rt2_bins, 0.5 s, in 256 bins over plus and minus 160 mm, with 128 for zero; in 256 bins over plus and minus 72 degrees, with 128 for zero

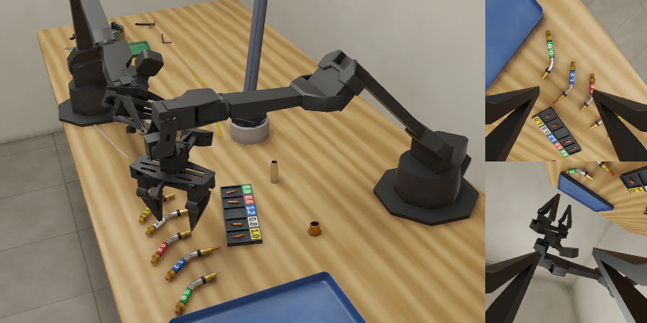R 369 6 211, 52 85 -5, -75 43 -50, 66. L 505 147 128, 2 1 -100, 5 -100 -1, 66. Camera 1176 711 789, -72 -45 -53, -51 86 -5

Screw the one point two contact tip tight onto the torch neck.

0 128 128 128 128 128 128 0 128 128 130 128 128 128 0
